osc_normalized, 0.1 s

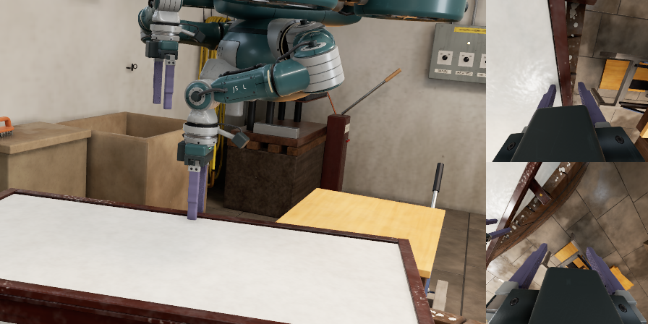R 294 30 1180, 0 0 -100, 0 -100 0, 80. L 288 290 999, 0 -1 -100, -54 -84 0, 44. Camera 666 1346 1349, -40 -89 -21, -92 39 8

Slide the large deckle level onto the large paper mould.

[0.000, 0.000, 0.000, 0.000, 0.000, 0.000, -1.00, -0.004, -0.003, 0.083, 0.000, 0.000, 0.000, -1.00]
